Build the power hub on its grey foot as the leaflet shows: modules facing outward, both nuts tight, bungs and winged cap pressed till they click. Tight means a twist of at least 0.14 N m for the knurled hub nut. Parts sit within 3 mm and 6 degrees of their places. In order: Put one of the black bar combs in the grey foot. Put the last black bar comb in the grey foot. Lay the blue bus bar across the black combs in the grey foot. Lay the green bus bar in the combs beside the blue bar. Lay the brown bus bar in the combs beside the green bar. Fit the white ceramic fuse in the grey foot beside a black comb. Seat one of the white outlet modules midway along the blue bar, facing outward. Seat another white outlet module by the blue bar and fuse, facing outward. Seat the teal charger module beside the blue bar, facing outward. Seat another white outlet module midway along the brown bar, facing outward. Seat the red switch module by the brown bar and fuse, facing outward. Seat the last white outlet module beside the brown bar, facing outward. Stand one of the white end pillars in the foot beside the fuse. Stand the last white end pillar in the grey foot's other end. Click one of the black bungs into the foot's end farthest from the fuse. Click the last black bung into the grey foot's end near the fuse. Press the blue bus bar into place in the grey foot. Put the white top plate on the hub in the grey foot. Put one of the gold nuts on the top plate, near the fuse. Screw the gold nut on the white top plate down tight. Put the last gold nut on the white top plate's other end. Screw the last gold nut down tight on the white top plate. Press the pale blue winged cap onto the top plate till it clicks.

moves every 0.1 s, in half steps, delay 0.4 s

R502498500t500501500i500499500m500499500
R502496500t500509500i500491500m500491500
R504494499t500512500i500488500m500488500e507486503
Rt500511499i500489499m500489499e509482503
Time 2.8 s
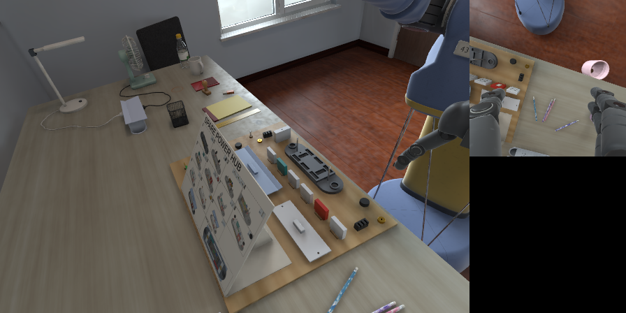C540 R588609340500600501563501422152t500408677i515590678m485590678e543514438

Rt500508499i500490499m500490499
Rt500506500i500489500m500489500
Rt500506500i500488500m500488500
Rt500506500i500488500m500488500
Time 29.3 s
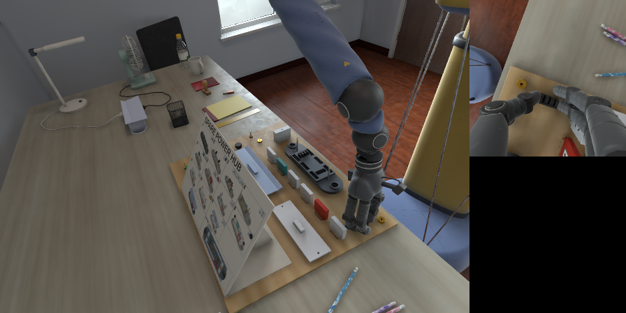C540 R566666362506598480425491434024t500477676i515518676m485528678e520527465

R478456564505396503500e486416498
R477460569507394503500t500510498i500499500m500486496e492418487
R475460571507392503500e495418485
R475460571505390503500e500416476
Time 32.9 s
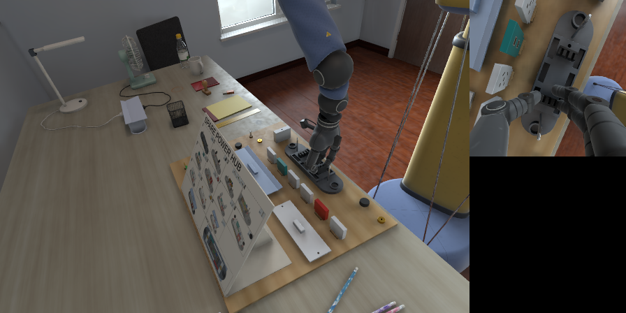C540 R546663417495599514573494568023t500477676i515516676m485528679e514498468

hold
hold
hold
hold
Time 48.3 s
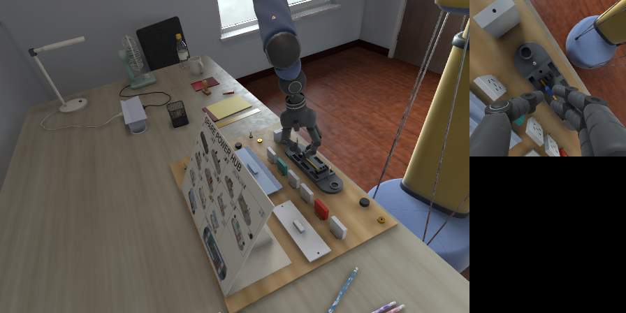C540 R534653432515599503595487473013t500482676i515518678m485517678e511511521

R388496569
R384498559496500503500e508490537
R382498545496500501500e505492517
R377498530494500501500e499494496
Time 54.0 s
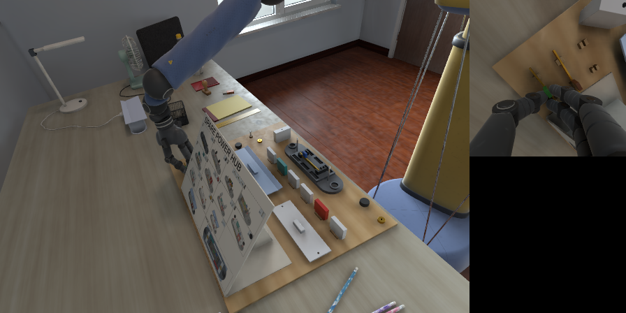C540 R429665431514598489596484476000t500488677i515511679m485507678e521533470

R527446518
R541438526e465444597
R554446534
R565464538
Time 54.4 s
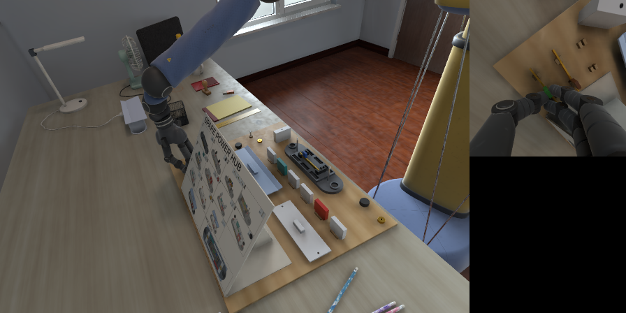C540 R429662431514598489596484476000t500490676i515511678m485502675e517527475

R567472538
R577476540497500496500
R591480550
R607482558
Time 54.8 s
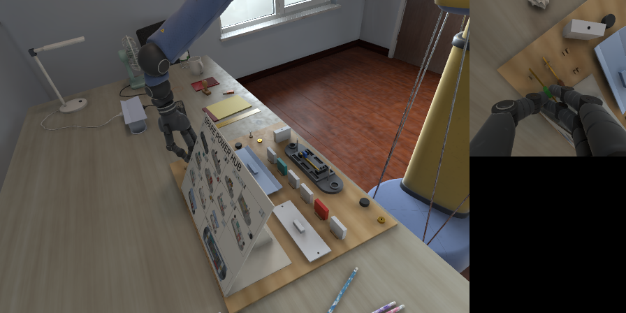C540 R437652436513599489596485476000t500490676i515511678m485502675e511513502

R619482558497498496500
R628484550
R634484537497500496500
R637484520
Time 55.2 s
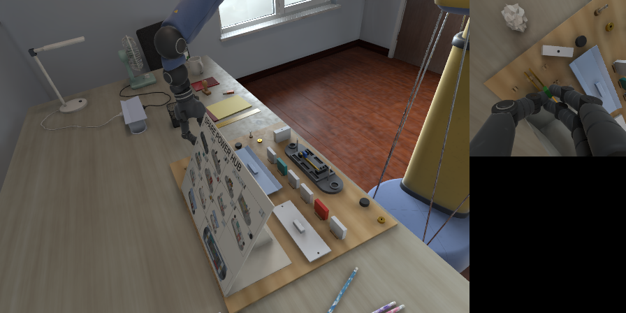C540 R453647445513598488596485476000t500490676i515511678m485502675e512508528

R638484502497500494500
R638486486
R635486468e507504515
R630486453i500486494e496502490
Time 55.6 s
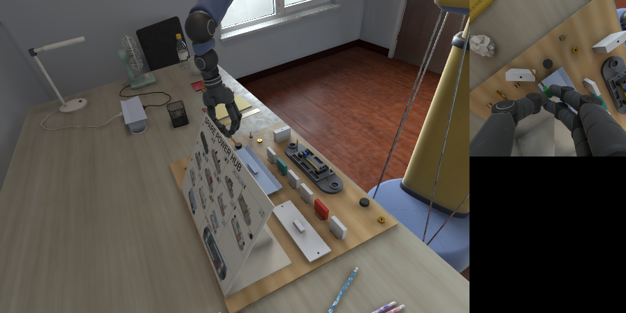C540 R479644454513598486596484477000t500490676i515511678m485502675e517506551

R624486437497498496500e492508475
R618488428e488514461
R613494423497500496500e486520450
R609510424e486532437
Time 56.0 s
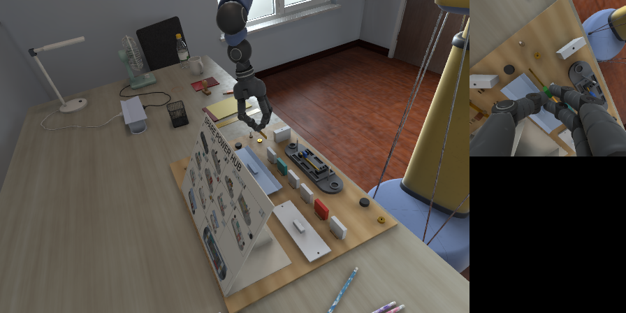C540 R506641450514598485596483477000t500490676i515511678m485502675e519506556

R596538432e487540435
R576562445498500498500
R544566471
R519554491
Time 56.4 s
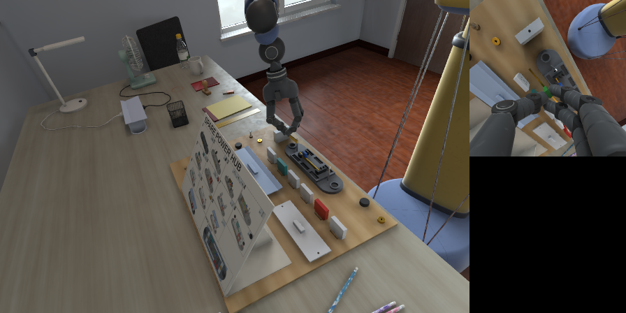C540 R530639435515597484596481477000t500490676i515510678m485502675e516510545

R504530501
hold
hold
hold
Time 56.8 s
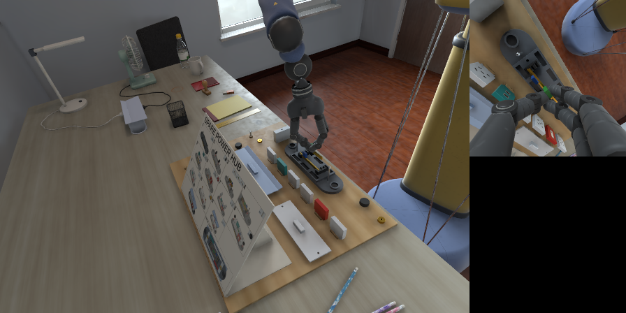C540 R543651426516597483595480478000t500490676i515510678m485502675e515519536

hold
hold
hold
hold
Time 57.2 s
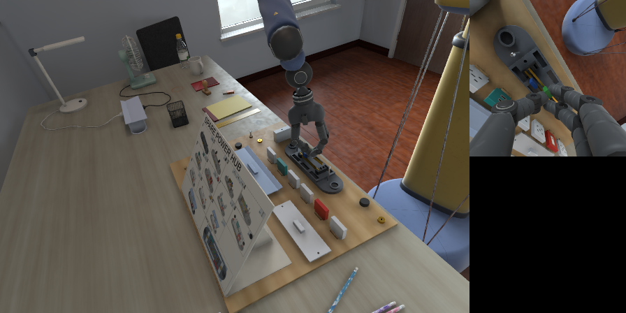C540 R543654426516597483595480478000t500490676i515510678m485502675e515520536

hold
R502498498
R498498498
R498498498
R500498500
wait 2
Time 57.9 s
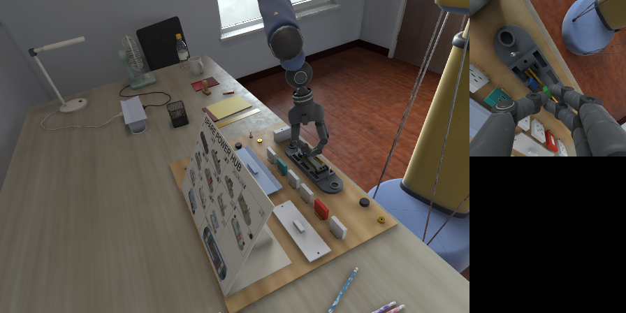C540 R543654426516597483595480478000t500490676i515510678m485502675e515520536

R502500498497500494500t500510496i500485493
R501502496494500489500
R501504496494500487500
R501504496494498489500
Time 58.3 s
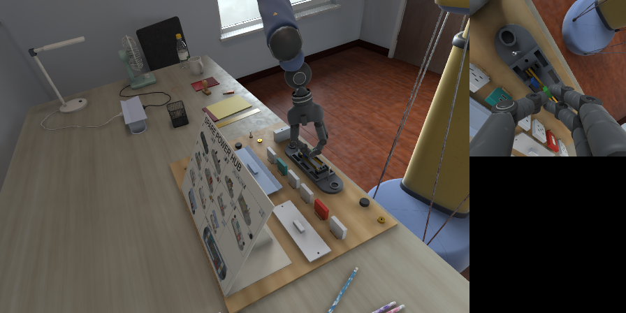C540 R542654426516597483595480478000t500490676i515510678m485502675e515520536

R500506498
R502508500498500498500
R502506502
R501502504502500500500
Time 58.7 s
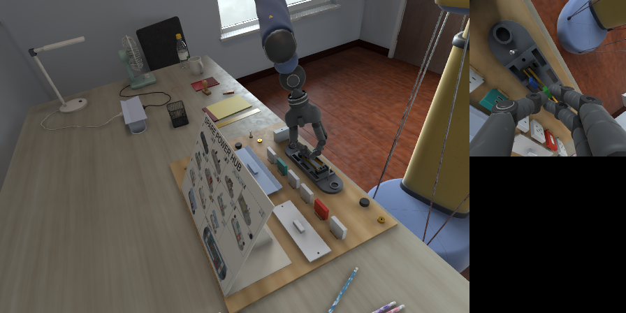C540 R543656425524595479594471479000t500490676i515510678m485502675e516521538

R502502500505500503500
R503506495509500505500
R505506495509500505500
R503504495507500503500
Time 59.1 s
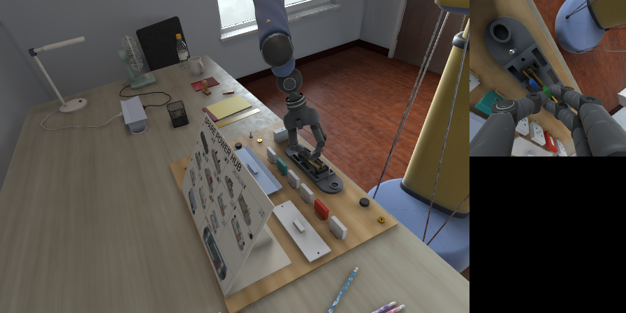C540 R542657425525594479593470479000t500490676i515510678m485502675e516522538

R504502497
R504500499
hold
hold
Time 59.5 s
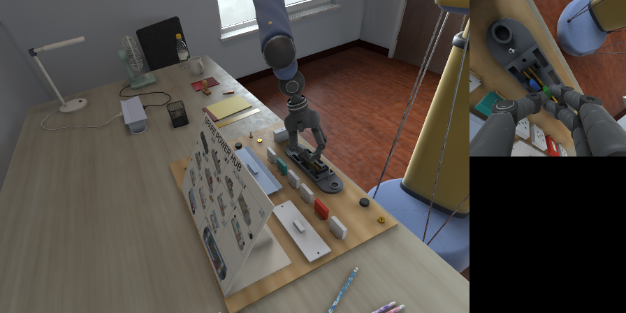C540 R542659425523596484594474478000t500490676i515510678m485502675e515523533

hold
hold
hold
Rt500505498i500492497m500497499
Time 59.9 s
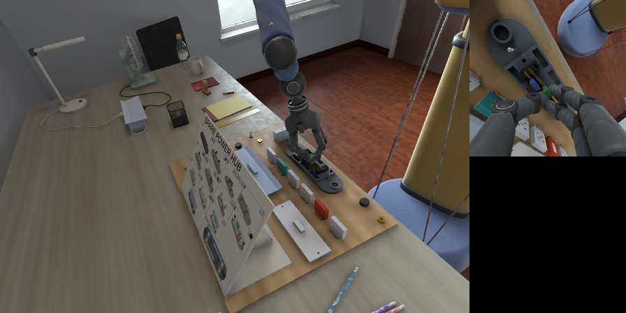C540 R543659425523596484594474478000t500490676i515510678m485502675e515523532

Rt500501500i500499500m500499500
Rt500498500i500501500m500501500
Rt500497500i500502500m500503500
Rt500496500i500503499m500504499
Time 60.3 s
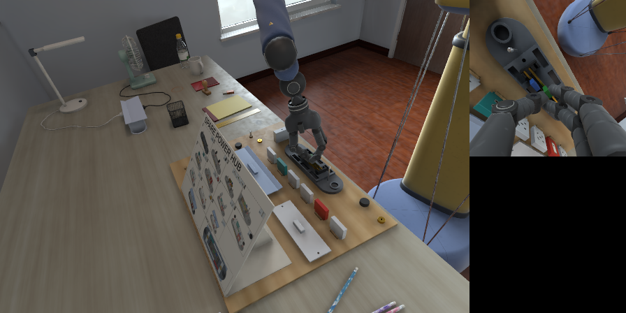C540 R543659425523596484594474478000t500490676i515510678m485502676e515523532

Rt500493500i500506499m500509500
Rt500491501i500506499m500510501
Rt500490502i500503500m500509502
Rt500491502
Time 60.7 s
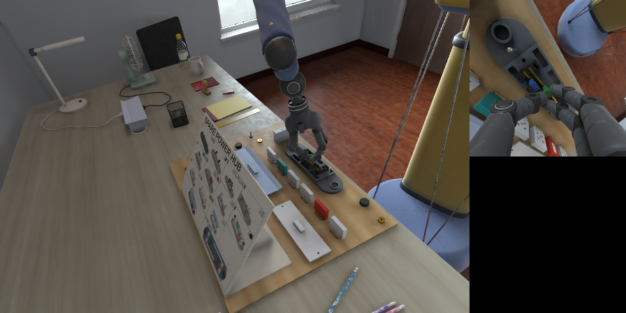C540 R543659424523596484594474478000t500488675i515513678m485505676e515523532

Rt500492503i500499501m500503502
R502488500t500499501m500502501e498490498
R502468500t500503500i500499500
R485456507t500504499
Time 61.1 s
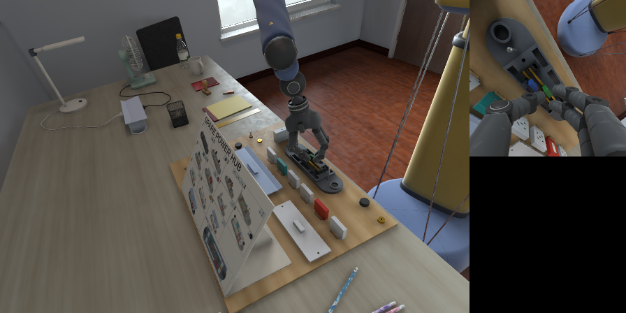C540 R543659425523596484594474478014t500480676i515518678m485515677e515523532

R457460521
R425470534498500500500
R400484545
R388494546496500501500e503478534
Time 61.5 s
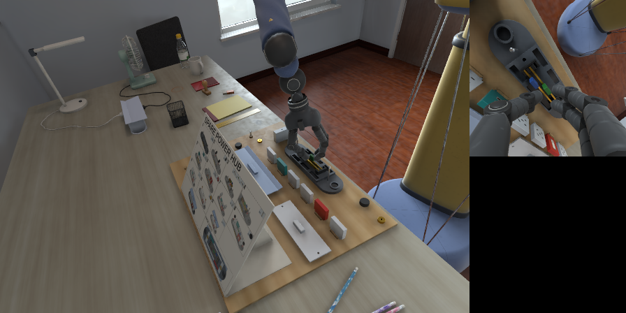C540 R541655425523596484594474478015t500480677i515517678m485517678e515519534

R383498543
R380496538496500503500
R381496529496500503500
R378496520496500503500
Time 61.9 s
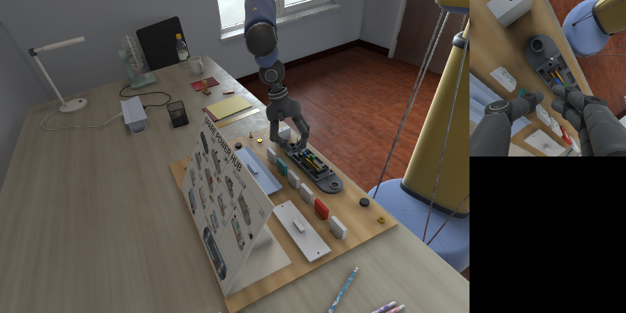C540 R522651433523596483594474479014t500481676i515517678m485517678e516514542

R378496510496500503500
R376496500e487500447
R377498490499500504500e487502433
R379496477497500505500e485506417
